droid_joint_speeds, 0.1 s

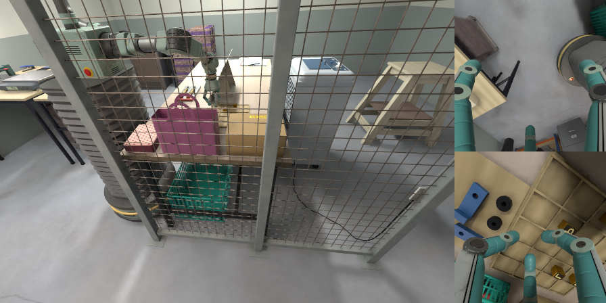R joints 74 115 -103 109 -113 72 -121, 159 -619 77, 0 0 -100, 7 -100 0, 37, tips 0 -26 147, 23 13 147, -23 13 146. L joints 91 -15 75 97 -45 -132 56, 467 414 270, 0 0 -100, 0 -100 0, 142, tips 0 82 147, 71 -41 147, -71 -41 147. Torso joints 356. Base. Camera -905 -906 579, 76 16 -63, 17 -98 -5

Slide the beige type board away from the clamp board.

[0.03, -0.12, -0.27, -0.14, 0.06, -0.29, 0.09, 0.74, 0.000, 0.000, 0.000, 0.000, 0.000, 0.000, 0.000, 0.000, 0.000, 0.00, 0.00, 0.00, 0.00, 0.00, 0.00, 0.00, 0.00, 0.000, 0.000, 0.000, 0.000, 0.000, 0.000, 0.000, 0.000, 0.000, 0.000, 0.000, 0.000, 0.00]
